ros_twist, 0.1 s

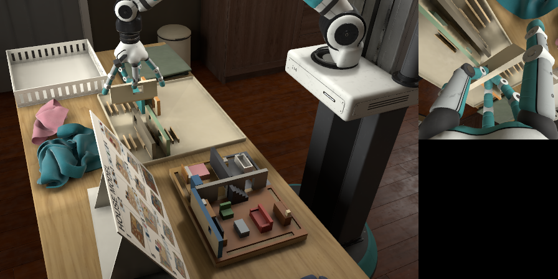R 636 -266 167, 1 0 -100, -4 -100 0, 9, tips 0 -13 146, 97 -31 142, 7 10 146, -7 10 146, -89 -29 145. Base. Camera 920 954 867, -34 -73 -60, -92 40 3

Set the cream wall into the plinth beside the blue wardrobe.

twist: {linear: {x: -0.014, y: 0.119, z: 0.003}, angular: {x: 0.06, y: 0.05, z: 1.46}}
gripper: {position: 0.000}
thumb: {thumb_x: 0.000, thumb_y: 0.000, thumb_z: 0.000}
index: {index_x: 0.000, index_y: 0.000, index_z: 0.000}
middle: {middle_x: 0.000, middle_y: 0.000, middle_z: 0.000}
ring: {ring_x: 0.000, ring_y: 0.000, ring_z: 0.000}
little: {little_x: 0.000, little_y: 0.000, little_z: 0.000}
cmd_vel: {linear: {x: 0.000, y: 0.000}, angular: {z: 0.00}}
